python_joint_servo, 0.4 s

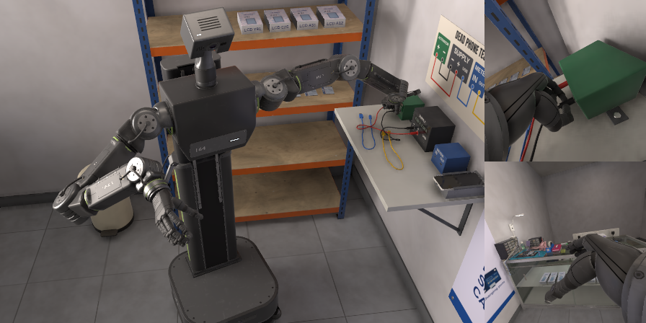R joints 31 57 -15 138 31 -67 98, 517 -207 296, 60 61 -52, 80 -52 30, 81, tips 13 -10 103, 18 89 104, 3 90 105, -11 90 102, -24 88 86. L joints 53 101 -123 44 104 -49 122, -24 853 26, 6 27 -96, 97 -24 -1, 0, tips 13 -29 90, 16 -46 91, 6 -37 53, -9 -36 47, -19 -35 43. Torso joints 714. Base. Camera 1234 -362 1026, -74 29 -60, 39 92 -4
right.servo_j([0.539, 0.995, -0.255, 2.402, 0.546, -1.161, 1.714])
right.gripper.move(0.081)
right.move_thumb(0.013, -0.010, 0.103)
right.move_index(0.018, 0.089, 0.104)
right.move_middle(0.003, 0.090, 0.105)
right.move_ring(-0.011, 0.090, 0.102)
right.move_little(-0.024, 0.088, 0.086)
left.servo_j([0.920, 1.766, -2.142, 0.767, 1.820, -0.851, 2.133])
left.gripper.move(0.000)
left.move_thumb(0.013, -0.029, 0.090)
left.move_index(0.016, -0.046, 0.091)
left.move_middle(0.006, -0.037, 0.053)
left.move_ring(-0.009, -0.036, 0.047)
left.move_little(-0.019, -0.035, 0.043)
torso.move(0.714)
base.move(0.000, 0.000, 0.000)

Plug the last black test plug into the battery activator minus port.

right.servo_j([0.545, 0.991, -0.260, 2.403, 0.543, -1.167, 1.713])
left.servo_j([0.950, 1.719, -2.218, 0.682, 1.909, -0.852, 2.076])
left.move_thumb(0.019, -0.052, 0.074)
left.move_index(0.021, -0.025, 0.072)
left.move_middle(0.006, -0.037, 0.052)
left.move_ring(-0.008, -0.036, 0.047)
left.move_little(-0.018, -0.034, 0.043)
